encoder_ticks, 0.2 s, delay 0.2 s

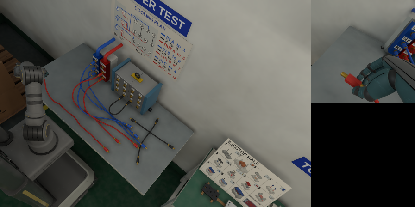R joints -41 41 30 105 96 -51 -33, 345 402 85, 7 27 -96, 96 -27 0, 11, tips 13 28 105, 18 52 105, 3 49 105. Torso joints 575. Base. Camera -60 -570 1392, 50 19 -84, 61 -77 19
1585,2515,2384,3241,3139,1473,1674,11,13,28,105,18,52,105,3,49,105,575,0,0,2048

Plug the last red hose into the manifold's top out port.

1773,2386,2418,3239,3430,1415,1609,0,15,50,96,17,38,100,4,42,102,575,0,0,2048
